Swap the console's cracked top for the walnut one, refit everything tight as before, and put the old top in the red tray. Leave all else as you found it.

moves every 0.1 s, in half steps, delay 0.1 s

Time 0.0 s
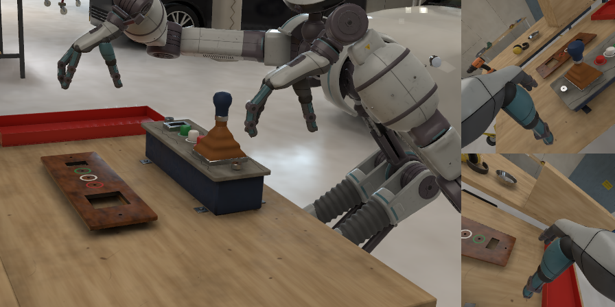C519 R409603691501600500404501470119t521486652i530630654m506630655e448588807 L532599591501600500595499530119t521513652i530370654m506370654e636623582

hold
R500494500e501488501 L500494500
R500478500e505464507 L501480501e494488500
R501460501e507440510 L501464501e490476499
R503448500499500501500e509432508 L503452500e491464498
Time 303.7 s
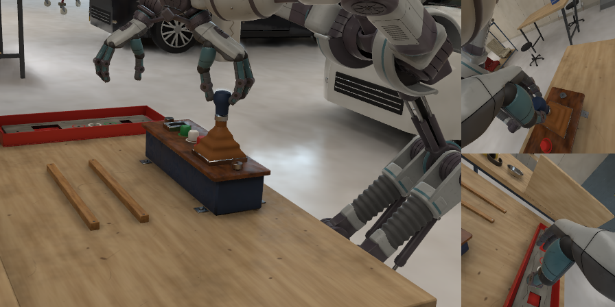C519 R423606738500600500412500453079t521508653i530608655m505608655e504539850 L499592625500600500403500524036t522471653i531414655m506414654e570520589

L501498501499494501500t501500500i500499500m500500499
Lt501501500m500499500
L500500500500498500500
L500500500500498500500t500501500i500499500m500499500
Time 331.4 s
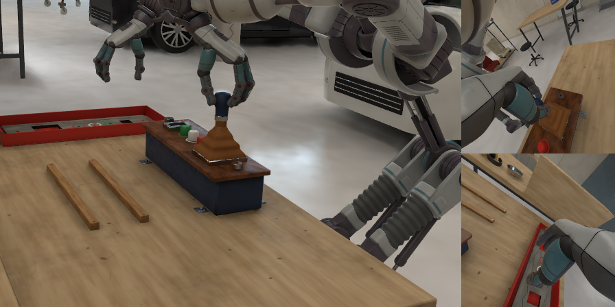C519 R423606738500600500412500453079t521508653i530608655m505608655e504539850 L499593624500600500403500524028t538462651i530417654m505411655e571520589

L499494501t495510501i500493500m500494500
L500472500500496500500t488517502i500488501m500492500e506474511
L503448494500484500500t486516502i500491501m501494500e513452518
L510444471500448500500t491508501m501499500e530466500
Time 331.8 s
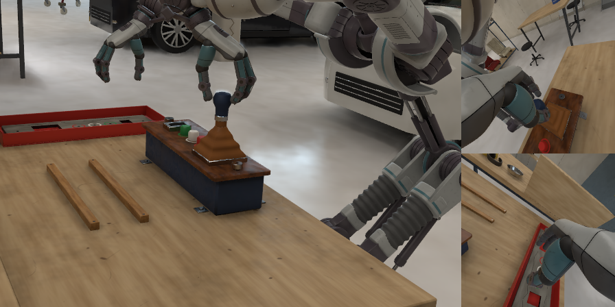C519 R423607738500600500412500453079t521508653i530608655m505608655e504539850 L499587623500600500402500519053t527478653i530406655m505404655e572515591

L519456444500414500500t496501500
L525480423500398500500t498499500
L526496413501396501500
L528502414501396501500
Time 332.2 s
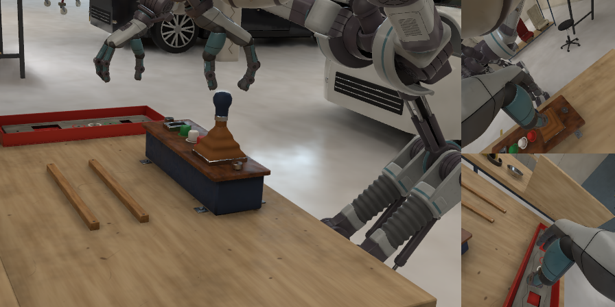C519 R423607738500600500412500453079t521508653i530608655m505608655e504539850 L503581611500600499409500459054t522479654i530405655m506405655e581514586

L528502417501396501500
L529502418501396501500
L529506418501396501500
L528508417501398501500
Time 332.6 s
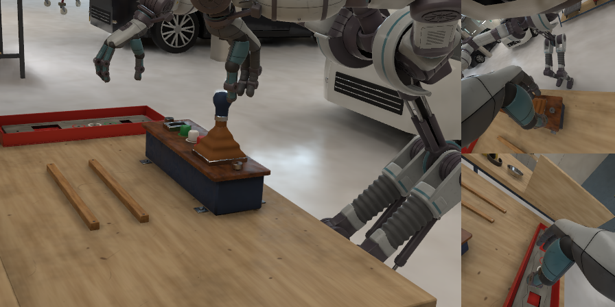C519 R423606738500600500412500453079t521508653i530608655m505608655e504539850 L510582591500600499474499403054t522479654i530405655m506405655e607522573

L528510417501398501500
L528514417500396503500
L528518420500396503500
L528520422500400503500
